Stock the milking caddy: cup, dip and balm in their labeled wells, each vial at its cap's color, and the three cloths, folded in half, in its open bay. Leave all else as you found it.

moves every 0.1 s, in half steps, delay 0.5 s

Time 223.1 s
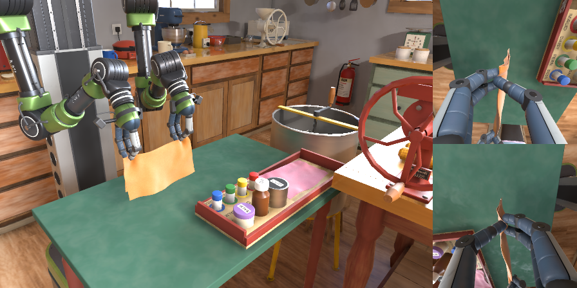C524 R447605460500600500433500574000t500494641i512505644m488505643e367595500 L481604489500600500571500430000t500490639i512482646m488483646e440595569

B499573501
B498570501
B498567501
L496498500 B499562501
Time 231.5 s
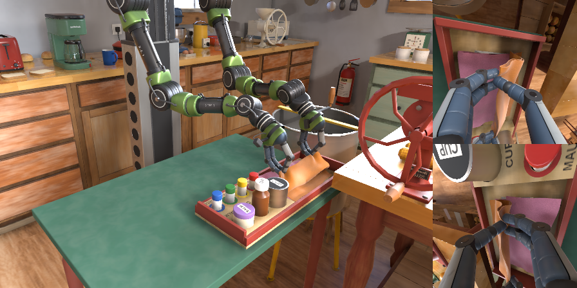C524 R555628479529591470437542565000t500494641i512505644m488505643e452588551 L589627509518597483570475433000t500490639i512482646m488483646e523582605

R487508514 L487508514499500497500
hold
hold
L497498501
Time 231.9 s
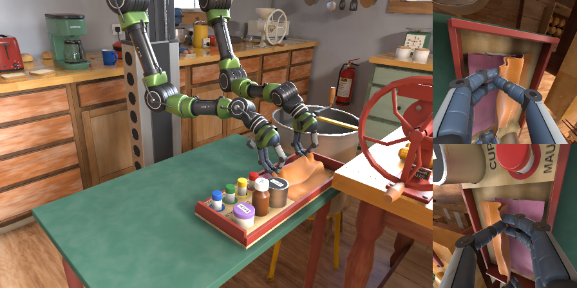C524 R551631483530591470437542565000t500494641i512505644m488505643e448591554 L585630513519596481570473433000t500490639i512482646m488483646e519586611

R497498501
hold
hold
hold
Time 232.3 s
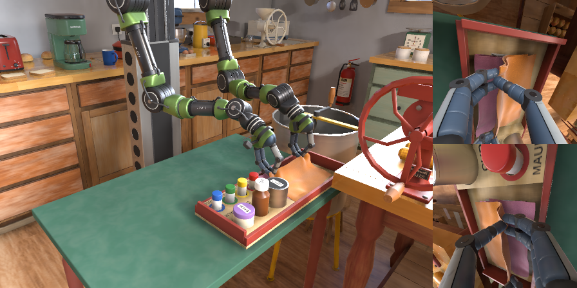C524 R549632485530591470437543565000t500494641i512505644m488505643e446591555 L584631515520596481569472434000t500490639i512482646m488483646e518587613

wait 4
R496502505 L496502505498500499500
R494504508 L492504507496500498500
R490506511498500499500 L490506511497500497500
R490504511 L490504511495500496500
R490506511 L490506511495500496500
R491506509498500499500 L489506510
R492504507 L492504507
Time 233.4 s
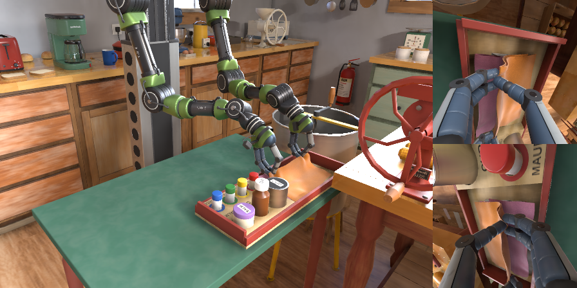C524 R549633485530591470437542565000t500494641i512505644m488505643e445592556 L583632515521596480569471434000t500490639i512482646m488483646e517588613

L496502505498500499500
hold
hold
hold
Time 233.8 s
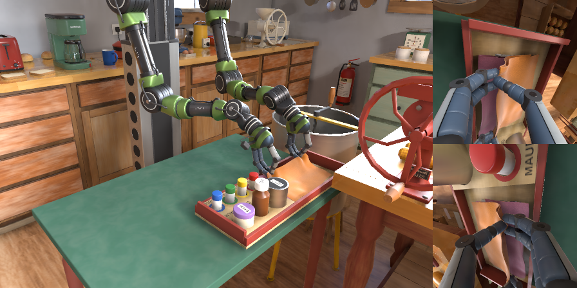C524 R547634487530590469437543564000t500494641i512505644m488505643e443592557 L582633517523595478569468435000t500490639i512482646m488483646e515589616

hold
Rt500508496i500493496m500494497 Lt500498498i500513496m500513496
Rt500495502i500505501m500506502 Lt500517504i500504499m500504499
Rt500486504i500514502m500514503 Lt500525506i500498501m500498501
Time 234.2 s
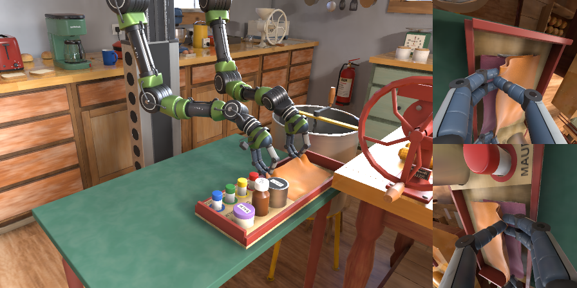C524 R547634487530590469437544564000t500494641i512505644m488505643e443593558 L581633517523595477569468435000t500490639i512482646m488483646e515590617

Rt500484505i500515503m500515503 Lt500527507i500496501m500495501
Rt500489503 Lt500521504
Ri500505501m500505501 Lt500510501
Rt500499500 Lm500499500
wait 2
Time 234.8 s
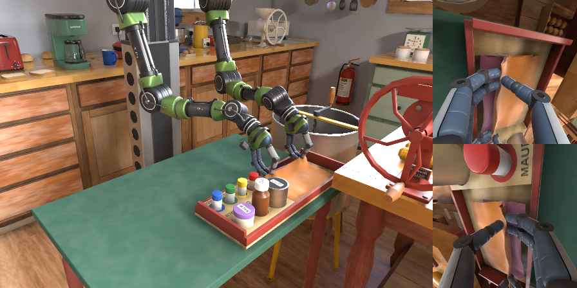C524 R547634487530590469437544564016t500483644i512515646m488515646e443593558 L581633517523595477569468435012t500511644i512482646m488482646e515590617

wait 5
R494496508 L492496507
R488494512 L486494516
R480488519 L477488522
R476480524 L472480527
R472468527505500504500 L468468531504500502500
R471458529509500509500t500496500i500504500m500504500 L467458533506500505500t500505500i500495500m500495500
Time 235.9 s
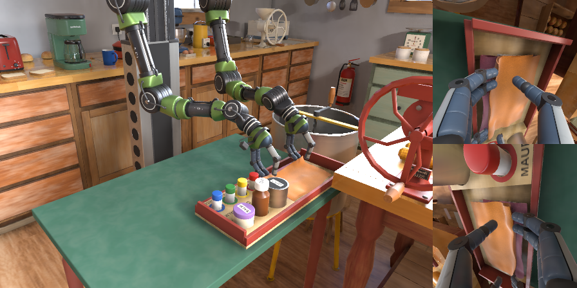C524 R547634487530590469437544564025t500479645i512520647m488520647e443593558 L581633517523595477569468435024t500521645i512480647m488480647e515590617

R470450530515500516500t500492500i500508500m500508500 L464450536511500510500t500508500i500492500m500492500
R467446533519500520500t500497500i500504500m500504500 L461446537514500513500t500504500i500496500m500496500
R468444531521500521500t500491500i500509500m500509500 L461446537515500516500t500509500i500490500m500490500
R470448532521500521500t500497500i500504500m500504500 L464450536515500516500t500504500i500496500m500496500
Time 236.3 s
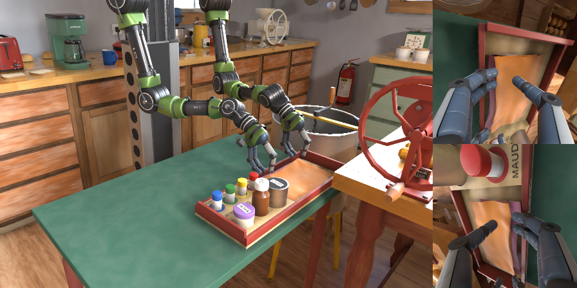C524 R543631491530590469437543565025t500479645i512520647m488520647e439594560 L577630521523595477569468435024t500521645i512480647m488480647e512591622

R474458528519500520500t500489500i500511500m500511500 L469460530512500512500t500511500i500488500m500489500
R479468521515500516500t500489500i500511500m500511500 L476470524511500510500t500510500i500490500m500490500
R488482512510500511500 L484482515i500491500
L492490507503500503500
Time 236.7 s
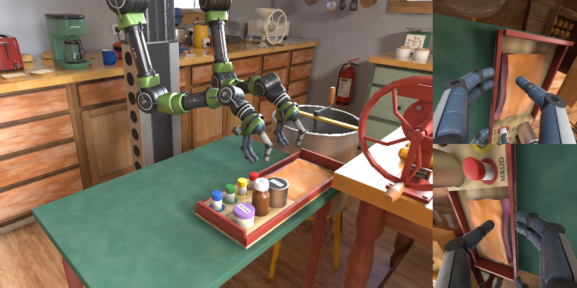C524 R538623496521595478433530568037t500472646i512527647m488527647e439594560 L571622527517597484570477433038t500528645i512473647m488473647e511592623

hold
R497498501500500500500
hold
hold
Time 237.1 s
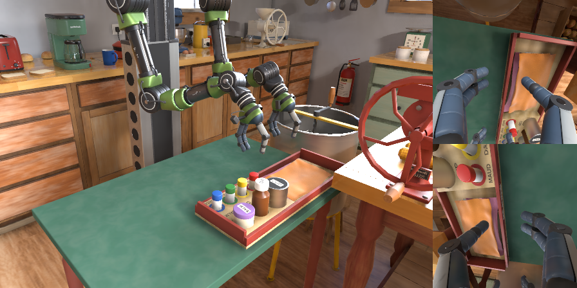C524 R534617500511598487431517570061t500460646i512538647m488538647e443593558 L566616532511599490572485432061t500540645i512462647m488462647e511592622

hold
hold
hold
hold
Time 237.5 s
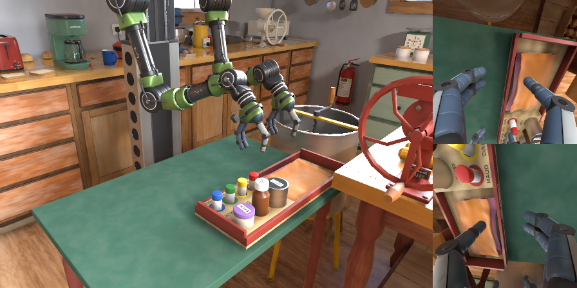C524 R534617500511599488431516571064t500459646i512540647m488540647e443593558 L566616532510599490572486432064t500541645i512460647m488460647e511592622

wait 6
R488486512t500496500i500504500m500504500 L489486515t500504500i500496500m500496500
R474470523502500501500t500487500i500513500m500513500 L478470529502500501500t500513500i500488500m500487500
R454450538504500502500t500480500i500520500m500520500 L460450548503500503500t500520500i500480500m500480500
R440436549505500504500t500475500i500525500m500525500 L449438562t500522501i500475500m500475500
R432428557505500504500t500481500 L444430569505500504500t500522500i500481500
R431424558506500505500t500487500i500514499m500514499 L442428572505500504500i500486499m500485499
R431426558506500505500t500493499 L440428572505500504500m500492499
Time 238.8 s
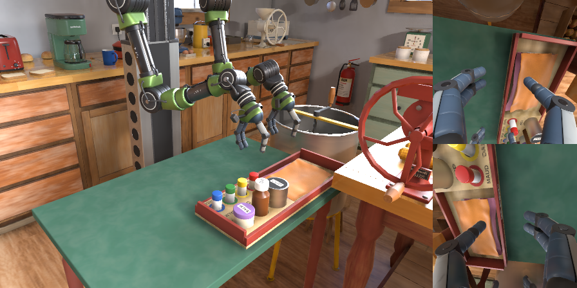C524 R533616501511599488431516571069t500457646i512542647m488542647e442593558 L565615533510599490572486432068t500543645i512458647m488458647e510592624

R432426557506500505500 L442430572505500504500
R436432552506500507500t500499500i500501500 L445434567505500504500t500501500i500499500
R443438546 L451440559505500504500
R456450537505500504500 L460454548
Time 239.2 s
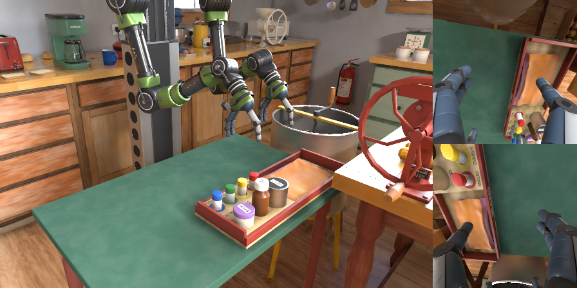C524 R523605509509599490431514571122t500430646i512568647m488568647e437594561 L557605543509599492572488431122t500571646i512431647m488432647e507594628

R467464529 L472466536
R481478518 L484480521504500502500
R490490508
hold
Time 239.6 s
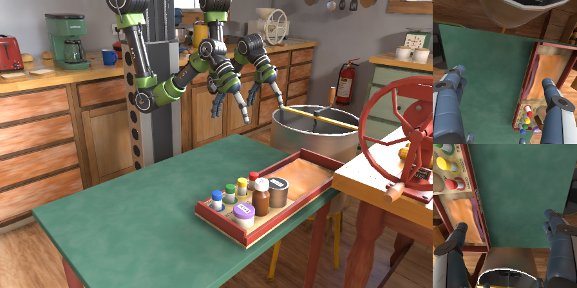C524 R512593518507600493431510571126t500425645i512574647m488574646e436595563 L548593555507600493572491431126t500575645i512426646m488426646e505595631

hold
hold
hold
hold
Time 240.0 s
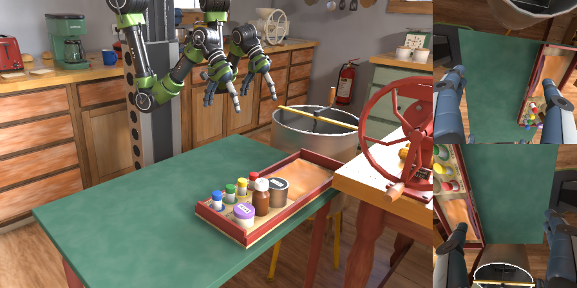C524 R506588523506600495430508571126t500425646i512574647m488574646e436595563 L543587560506600495572492431126t500575646i512426646m488426646e505595631

hold
hold
hold
hold
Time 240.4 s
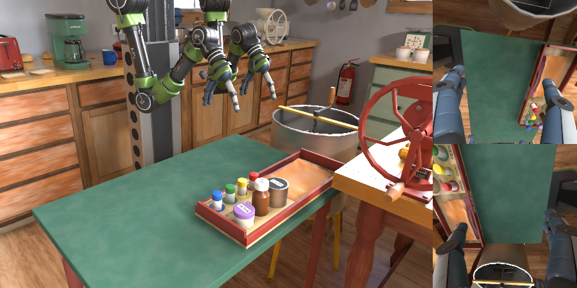C524 R506587523505600495430507571126t500425646i512574647m488574646e436595563 L543587560505600496572493431126t500575646i512426646m488426646e505594631

hold
hold
hold
hold
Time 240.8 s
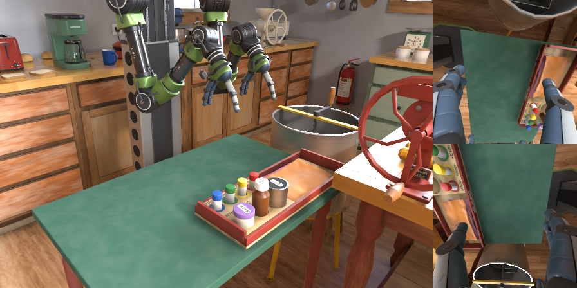C524 R506587523505600495430507571126t500425646i512574647m488574646e436595563 L543587560505600496572493431126t500575646i512426646m488426646e505594631

hold
